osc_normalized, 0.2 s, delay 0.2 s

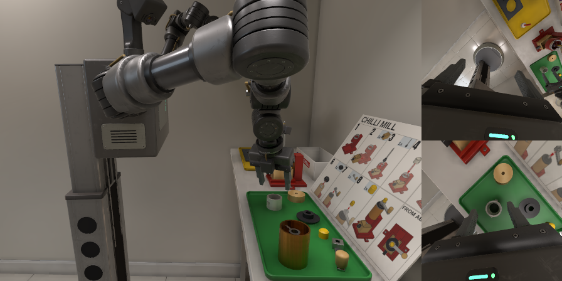R 467 -201 84, 24 34 -91, 82 -57 0, 65. L 325 239 386, 0 0 -100, 52 -85 0, 110. Camera 240 -866 364, 6 97 -22, 100 -7 -1

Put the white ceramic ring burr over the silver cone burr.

[0.004, 0.001, -0.090, 0.000, 0.000, 0.000, -0.19, 0.000, 0.000, 0.000, 0.000, 0.000, 0.000, -1.00]
